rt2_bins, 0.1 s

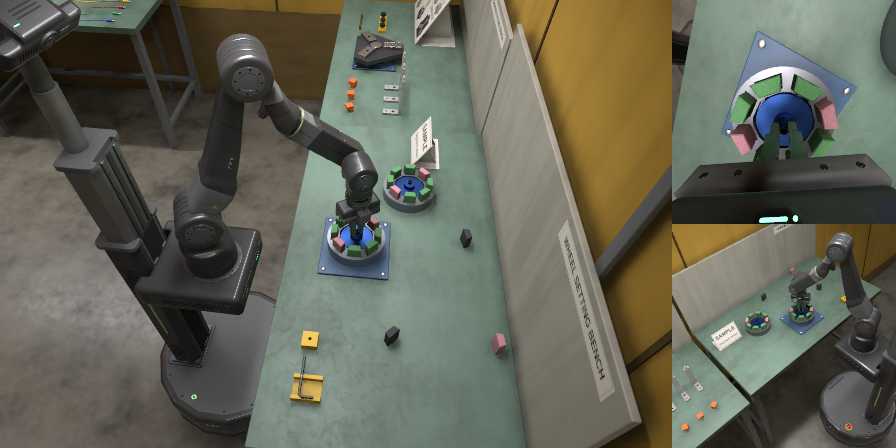R 461 102 945, 0 0 -100, 84 54 0, 12. Base. Camera 508 -704 1949, -8 63 -77, 99 13 0

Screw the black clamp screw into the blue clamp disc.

0 128 129 128 130 127 85 255 128 128 128
